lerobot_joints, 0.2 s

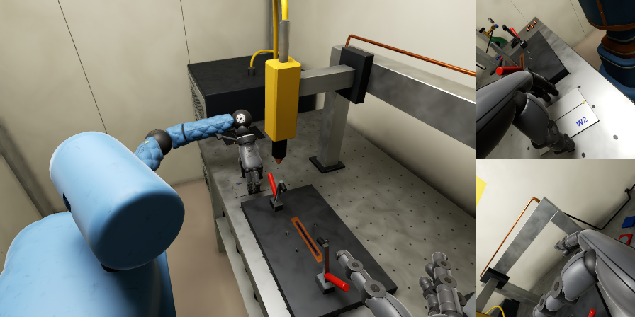R joints 73 66 -14 142 -113 63 -44, 474 -185 319, 38 92 -6, 92 -38 -12, 96, tips 17 -13 122, 29 106 123, 6 107 125, -18 107 121. L joints 79 72 -56 91 119 -90 -72, 493 393 -1, 0 -2 -100, 2 100 -2, 78, tips 17 1 124, 28 -94 125, 6 -95 125, -13 -40 67. Torso joints 210. Camera 233 -327 645, 24 78 -58, 94 -33 -5
{"right_j1.pos": 72.9, "right_j2.pos": 66.0, "right_j3.pos": -14.4, "right_j4.pos": 141.9, "right_j5.pos": -112.5, "right_j6.pos": 63.4, "right_j7.pos": -44.5, "right_grip.pos": 100, "right_thumb_x.pos": 16.8, "right_thumb_y.pos": -12.7, "right_thumb_z.pos": 121.9, "right_index_x.pos": 29.1, "right_index_y.pos": 106.0, "right_index_z.pos": 123.5, "right_middle_x.pos": 5.6, "right_middle_y.pos": 107.0, "right_middle_z.pos": 124.6, "right_ring_x.pos": -18.0, "right_ring_y.pos": 106.8, "right_ring_z.pos": 121.1, "left_j1.pos": 78.7, "left_j2.pos": 72.3, "left_j3.pos": -56.4, "left_j4.pos": 90.7, "left_j5.pos": 119.4, "left_j6.pos": -89.9, "left_j7.pos": -72.3, "left_grip.pos": 82, "left_thumb_x.pos": 16.8, "left_thumb_y.pos": 0.6, "left_thumb_z.pos": 123.6, "left_index_x.pos": 27.9, "left_index_y.pos": -94.1, "left_index_z.pos": 125.1, "left_middle_x.pos": 5.6, "left_middle_y.pos": -94.5, "left_middle_z.pos": 124.9, "left_ring_x.pos": -13.1, "left_ring_y.pos": -39.9, "left_ring_z.pos": 66.5, "t1.pos": 210.5}

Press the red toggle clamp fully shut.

{"right_j1.pos": 72.9, "right_j2.pos": 66.0, "right_j3.pos": -14.4, "right_j4.pos": 141.9, "right_j5.pos": -112.5, "right_j6.pos": 63.4, "right_j7.pos": -44.5, "right_grip.pos": 100, "right_thumb_x.pos": 16.8, "right_thumb_y.pos": -12.7, "right_thumb_z.pos": 121.9, "right_index_x.pos": 29.1, "right_index_y.pos": 105.9, "right_index_z.pos": 123.5, "right_middle_x.pos": 5.6, "right_middle_y.pos": 107.0, "right_middle_z.pos": 124.6, "right_ring_x.pos": -18.0, "right_ring_y.pos": 106.8, "right_ring_z.pos": 121.1, "left_j1.pos": 79.5, "left_j2.pos": 72.3, "left_j3.pos": -55.9, "left_j4.pos": 90.9, "left_j5.pos": 119.7, "left_j6.pos": -90.8, "left_j7.pos": -71.4, "left_grip.pos": 82, "left_thumb_x.pos": 16.6, "left_thumb_y.pos": 0.6, "left_thumb_z.pos": 123.6, "left_index_x.pos": 27.8, "left_index_y.pos": -94.4, "left_index_z.pos": 125.0, "left_middle_x.pos": 5.6, "left_middle_y.pos": -94.6, "left_middle_z.pos": 124.8, "left_ring_x.pos": -13.3, "left_ring_y.pos": -40.5, "left_ring_z.pos": 66.4, "t1.pos": 210.5}
